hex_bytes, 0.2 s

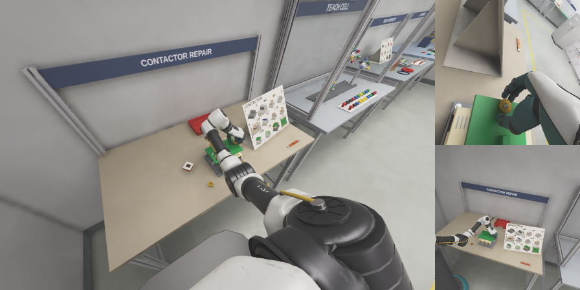R 99 593 595, -1 100 0, 97 1 22, 29, tips 14 25 124, 24 69 125, 6 69 125, -10 40 63, -22 40 55. Base. Head -32 46. Camera 709, 0 72 69, 100 0 0

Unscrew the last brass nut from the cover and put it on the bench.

8078008087F2812824B2180080080080080080080080080080D7EF8037FD7FF829800800800800800
